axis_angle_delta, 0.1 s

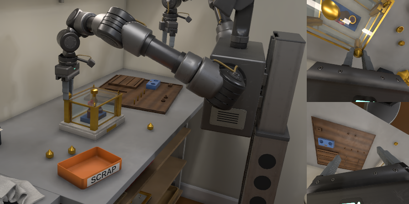R 366 -286 1083, 0 0 -100, -46 89 0, 110. L 642 155 942, 1 0 -100, -5 100 0, 25. Base. Camera 47 1338 1423, 20 -91 -35, -97 -25 8

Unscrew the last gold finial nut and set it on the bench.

right position: 0.0 0.0 0.0
left position: 0.0 0.1 0.0; rotation: -0.44 0.32 -0.84 0.1; gripper: 3.5
base: 0.0 0.0 0.0
